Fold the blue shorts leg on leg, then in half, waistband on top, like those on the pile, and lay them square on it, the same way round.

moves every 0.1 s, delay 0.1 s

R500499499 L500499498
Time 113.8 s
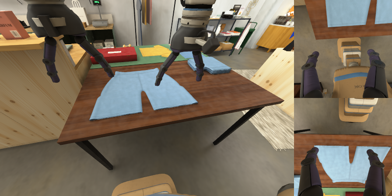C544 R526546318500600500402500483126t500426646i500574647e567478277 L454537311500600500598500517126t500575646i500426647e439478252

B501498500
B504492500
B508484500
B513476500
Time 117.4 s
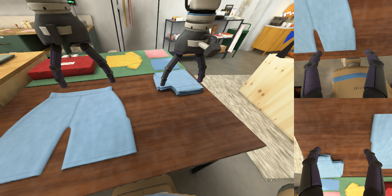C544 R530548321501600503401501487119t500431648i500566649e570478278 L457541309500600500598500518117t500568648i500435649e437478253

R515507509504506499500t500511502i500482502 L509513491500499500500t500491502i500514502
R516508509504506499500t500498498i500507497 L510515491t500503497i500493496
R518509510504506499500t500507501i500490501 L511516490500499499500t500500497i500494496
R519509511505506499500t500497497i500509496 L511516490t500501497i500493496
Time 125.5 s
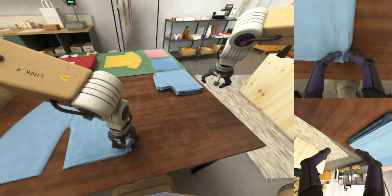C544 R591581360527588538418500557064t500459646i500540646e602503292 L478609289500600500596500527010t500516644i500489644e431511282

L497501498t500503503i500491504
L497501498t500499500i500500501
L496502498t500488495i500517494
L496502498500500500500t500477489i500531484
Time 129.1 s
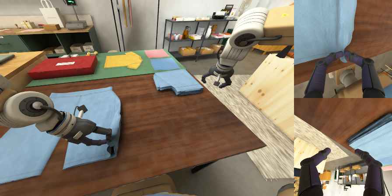C544 R591580360527588538418500557064t500459646i500540646e602503292 L460593287543589511587455521000t500510643i500495642e382513264

L485494497502502489500
L485494497502502490500
L485495497502501490500
L485496498502501491500
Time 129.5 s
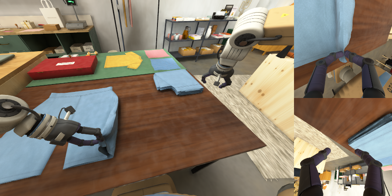C544 R591580360527588538418500557064t500459646i500540646e602503292 L454591287557581512580442517000t500510643i500495642e369521252

L486496498502501491500
L486496497502501491500
L487497497502501492500
L488498497502501493500
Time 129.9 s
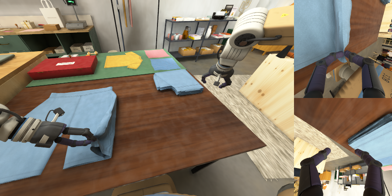C544 R591580360527588538418500557064t500459646i500540646e602503292 L448589286568573513571431514000t500511643i500495642e362529239

L490497498502501494500
L491498498501501494500
L492499498501501495500
L495498498
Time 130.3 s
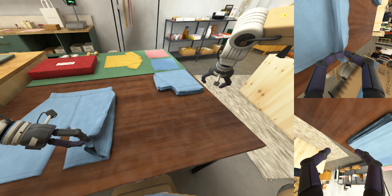C544 R591580360527588538418500557064t500459646i500540646e602503292 L444589286574566514564424512000t500511643i500495642e359533231

L499498499
hold
hold
hold
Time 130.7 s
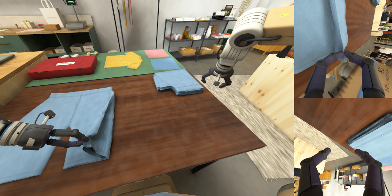C544 R591580360527588538418500557064t500459646i500540646e602503292 L443588286575565514564424511000t500511643i500495642e358534229

hold
L501498498
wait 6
L501498499
B500500501
L502498500 B500501502
L503499500500501500500 B501501504
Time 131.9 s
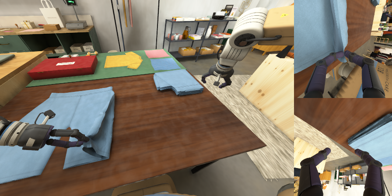C544 R591580360527588538418500557064t500459646i500540646e602503292 L444588285575565514564424511000t500511643i500495642e358534229

L504499500 B501501505
L504499501500501500500 B501501506
L505499501500502500500e502494509 B501502507
L506499501 B501502508
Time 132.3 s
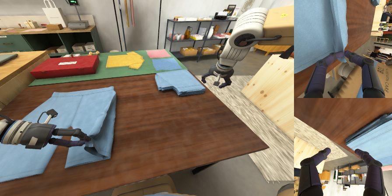C544 R591580360527588538418500557064t500459646i500540646e602503292 L445588286575565513564424510000t500511643i500495642e359534231

L507498501500502500500 B502502509
L508499501500502500500 B502502510
L509499502500502500500 B502503511
L509499502500502500500 B502503512
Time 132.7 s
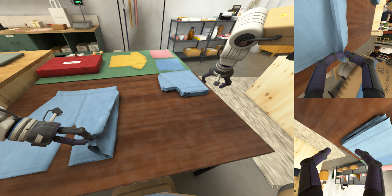C544 R591580360527588538418500557064t500459646i500540646e602503292 L448588287575565510564424509000t500511643i500495642e360532235

L510498502501503499500 B502503514
L511498503501503499500 B502504515
L511499503500503500500 B503504515
L512499502500503500500 B503504516
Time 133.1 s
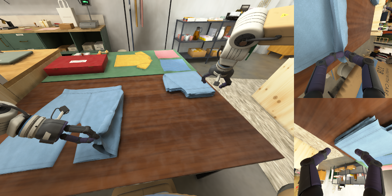C544 R591580360527588538418500557064t500459646i500540646e602503292 L452588288576564507564423506000t500511643i500495642e362531241

L513499502500503500500 B503504517
L513498502500503500500 B503504518
L514498503500504500500 B503504519
L515499503500504500500 B503505520
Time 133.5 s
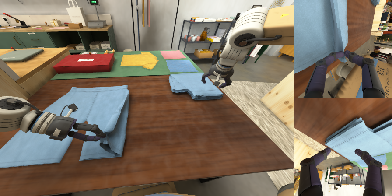C544 R591580360527588538418500557064t500459646i500540646e602503292 L458588290576564503564424503000t500511643i500495642e365530247

L515499502501504500500 B503505520
L515499502501504500500 B503505521
L516499502500504500500 B504505521
L517498501500504499500 B504505522
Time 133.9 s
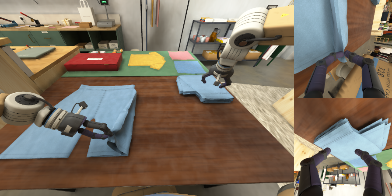C544 R591580360527588538418500557064t500459646i500540646e602503292 L465588291576565499565424498000t500511643i500495642e369529255

L517498501500504499500 B504506522
L517499501500504500500e514495517 B504506523
L517499501501505500500 B504506524
L518499501501505500500 B504506524
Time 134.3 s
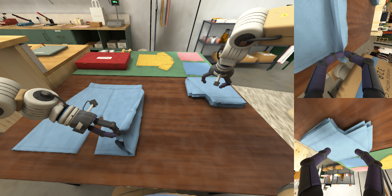C544 R591580360527588538418500557064t500459646i500540646e602503292 L472588292576564493564424495000t500511643i500495642e375528262

L518499500500504500500 B504506524
L518499500500504500500 B504506524
L519498499500505500500 B504506525
L519498499500505500500 B504506525
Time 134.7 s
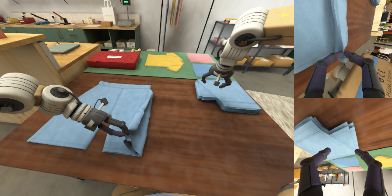C544 R591580360527588538418500557064t500459646i500540646e602503292 L480588292575565488564424490000t500511643i500495642e381527269

L519498499500505499500 B504506525
L518499499500505499500 B504506525
L519499498501505500500 B504506526
L519499497501505500500 B504506525
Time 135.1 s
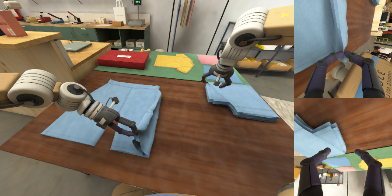C544 R591580360527588538418500557064t500459646i500540646e602503292 L488588292574564482563423485000t500511643i500495642e389528275

L518498497500504500500 B504506524
L518498497500504500500 B504506524
L517499497500505499500 B504506524
L517499497500505499500 B504506524
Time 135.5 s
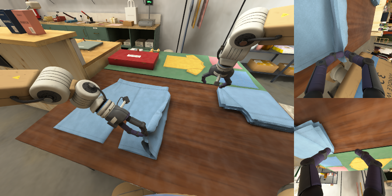C544 R591580360527588538418500557064t500459646i500540646e602503292 L497588291573565477562424480000t500511643i500495642e397527279

L517499496500504500500 B504505524
L516499496501504500500 B503505523
L516498496501504500500 B503506522
L515498495500504500500 B504506522
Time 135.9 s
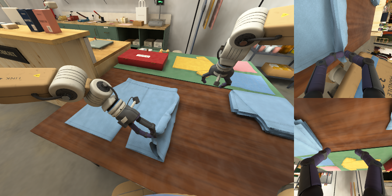C544 R591581360527588538418500557064t500459646i500540646e602503291 L505588290571565472560424476000t500511643i500495642e405528283

L515499495500504499500 B504505521
L515499495500504499500 B503505521
L515498495500504500500 B503505520
L513498494500504500500 B503504519
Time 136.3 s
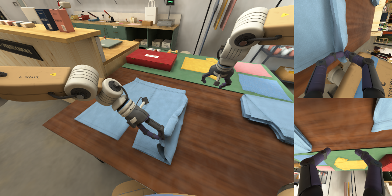C544 R591581360527588538418500557064t500459646i500540646e602503291 L512588288569564467558423472000t500511643i500495642e412528285

L512499495501503500500 B503504519
L513499495501503500500 B503504519
L512499495500503499500 B503504517
L511499495500503499500 B503504516
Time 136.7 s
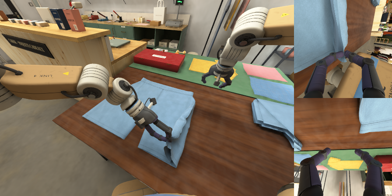C544 R591580360527588538418500557064t500459646i500540646e602503292 L518588286567565464557424469000t500511643i500495642e419528286

L510498495500503500500 B503504515
L509498495500503500500 B503504514
L508499495500503500500 B502503513
L508499495500502500500 B502503512
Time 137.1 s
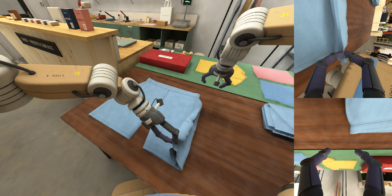C544 R591580360527588538418500557064t500459646i500540646e602503292 L522588284565564460555424466000t500511643i500495642e425528287

L508499496500502500500 B502503511
L506499496 B502502511
L505499496500502500500 B501502510
L505498496 B501502508
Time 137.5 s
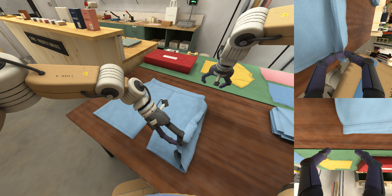C544 R591580360527588538418500557064t500459646i500540646e602503292 L526588283564564458554424465000t500511643i500495642e429528287

L504498497501501500500 B501502506
L503499497 B501501505
L502499498500501499500 B501501505
L501498498 B501501504
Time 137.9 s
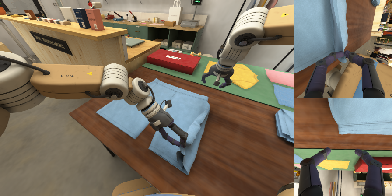C544 R591580360527588538418500557064t500459646i500540646e602503292 L528588282563565457553424463000t500511643i500495642e431528287

L500499498
L500499498
hold
hold
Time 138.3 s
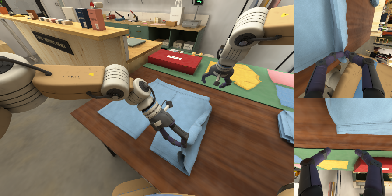C544 R591580360527588538418500557064t500459646i500540646e602503292 L529588282563564456553423463000t500511643i500495642e432528287

hold
hold
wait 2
R500503499t500501500
R501508499499500501500i500499500
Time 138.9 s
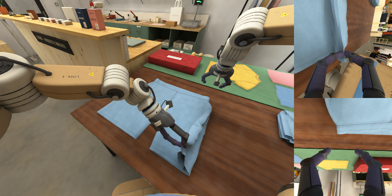C544 R591581360527588538418500557064t500459646i500540646e602503292 L529588282563564456553423463000t500511643i500495642e432528287

R502512499498500501500t500504500i500493500
R502515499498500501500t500501500i500499500
R501517499498500502500t500506500i500492499
R501518499498500502500t500501500i500499500e504516507
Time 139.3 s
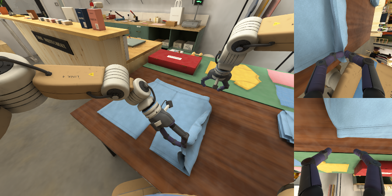C544 R592587360526590536418501557059t500461646i500537646e602506293 L529588282563564456553423463000t500511643i500495642e432528287

R501519499498500502500i500501500e504519508
R501519499498501502500t500499500e503519508
R501520499498500502500i500502500e503520508
R500519499499500501500e502518507
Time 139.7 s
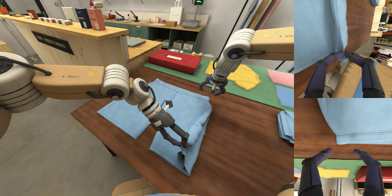C544 R592596360523592532419500558057t500463646i500536646e604513296 L529588282563564456553423463000t500511643i500495642e432528287

R500517499499500500500e501516506
R499515499t500501500i500499500e499512505
R499513499500500501500e499512505
R499510499500500501500
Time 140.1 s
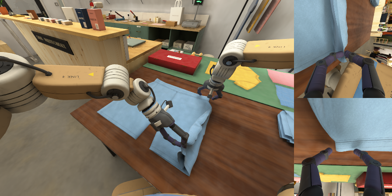C544 R593605360522592531419500558056t500463646i500536646e605519298 L529588282563564456553423463000t500511643i500495642e432528287

R500505498
hold
hold
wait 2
R499499499
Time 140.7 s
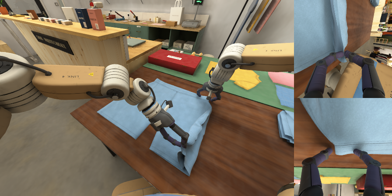C544 R593607360522593531419500558056t500464646i500536646e606521298 L529588282563564456553423463000t500511643i500495642e432528287

R499500499
R499501499
R499501498
R499500498i500501500
